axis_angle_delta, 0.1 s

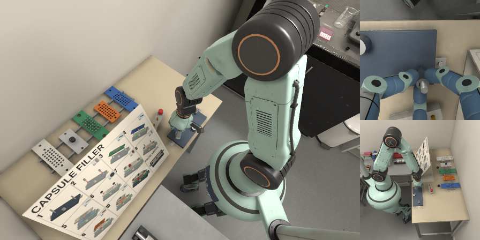R 187 -233 59, 4 8 -100, 97 23 5, 10, tips 0 -10 146, 12 8 146, -12 7 146. Base. Camera 335 93 812, -19 -45 -87, -98 17 13

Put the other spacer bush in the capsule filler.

position: 0.0 0.1 -0.5; gripper: 0.0; thumb: 0.0 0.7 -0.3; index: -1.1 -0.6 -0.5; middle: 1.0 -0.5 -0.5
base: 0.0 0.0 0.0
